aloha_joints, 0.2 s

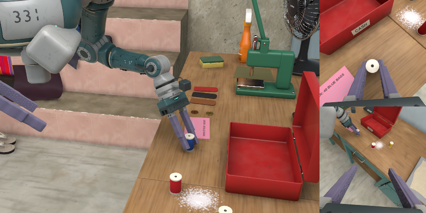R joints 33 45 -23 134 -94 85 -21, 279 -63 267, 13 68 -72, 99 -12 7, 80. L joints -38 1 32 123 -151 57 -17, 209 347 23, 55 11 -83, 20 -98 0, 27. Torso joints 620. Camera 868 -181 566, -75 49 -46, 55 84 -1
[-0.665, 0.020, 0.558, 2.145, -2.630, 0.995, -0.299, 0.34, 0.571, 0.792, -0.401, 2.331, -1.644, 1.478, -0.373, 1.00, 0.620]

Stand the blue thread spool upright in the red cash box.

[-0.664, 0.026, 0.566, 2.165, -2.627, 1.019, -0.288, 0.00, 0.571, 0.792, -0.401, 2.331, -1.644, 1.478, -0.373, 1.00, 0.620]
